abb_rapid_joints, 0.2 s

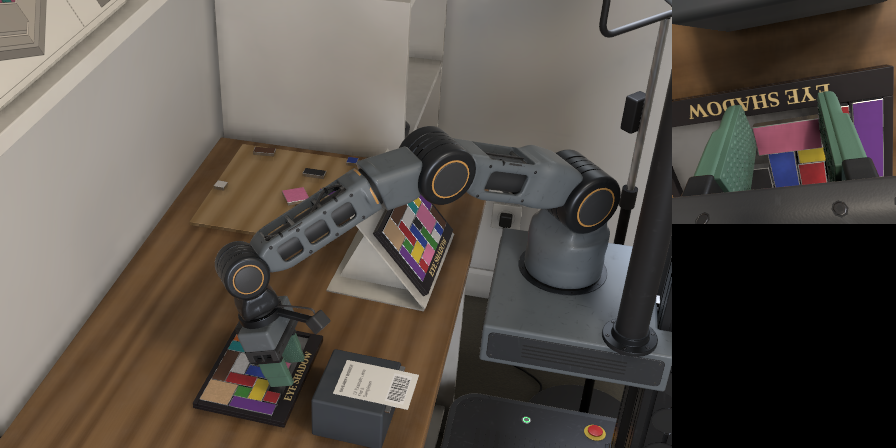R joints -40 60 53 13 82 38, 466 395 50, -34 1 -94, 3 100 0, 46. Torso joints 415. Base. Camera 110 1479 1111, 20 -80 -57, -97 -25 1
MoveAbsJ [-39.9,59.7,53.4,13.2,82.1,37.8], vmax, fine, tool0;
g_MoveTo 46.2;
Set_torso [414.6];
Set_base [0.0,0.0,0.0];

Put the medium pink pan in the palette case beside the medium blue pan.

MoveAbsJ [-39.9,60.3,53.7,13.2,81.1,37.6], vmax, fine, tool0;
g_MoveTo 36.2;
